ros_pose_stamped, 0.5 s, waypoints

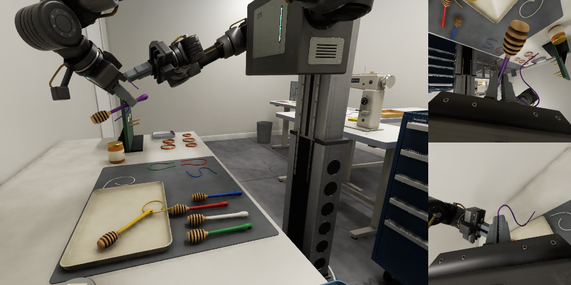R 580 66 337, 88 32 -36, 1 -76 -65, 1. L 586 140 280, -52 -54 -66, 52 -81 26, 9. Base. Camera 551 745 332, -28 -92 -28, -96 29 -1
right_pose: {position: {x: 0.5800, y: 0.0662, z: 0.3368}, orientation: {x: -0.807, y: 0.173, z: -0.480, w: 0.298}}
right_gripper: {position: 0.0014}
left_pose: {position: {x: 0.5864, y: 0.1402, z: 0.2797}, orientation: {x: 0.888, y: 0.205, z: -0.344, w: 0.227}}
left_gripper: {position: 0.0087}
base: {forward: 0.0000, left: 0.0000, turn_left: 0.000}

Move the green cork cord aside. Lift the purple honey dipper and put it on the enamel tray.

right_pose: {position: {x: 0.5800, y: 0.0663, z: 0.3372}, orientation: {x: -0.808, y: 0.174, z: -0.476, w: 0.300}}
right_gripper: {position: 0.0000}
left_pose: {position: {x: 0.5860, y: 0.1404, z: 0.2793}, orientation: {x: 0.888, y: 0.205, z: -0.343, w: 0.227}}
left_gripper: {position: 0.0000}
base: {forward: 0.0001, left: 0.0000, turn_left: -0.001}
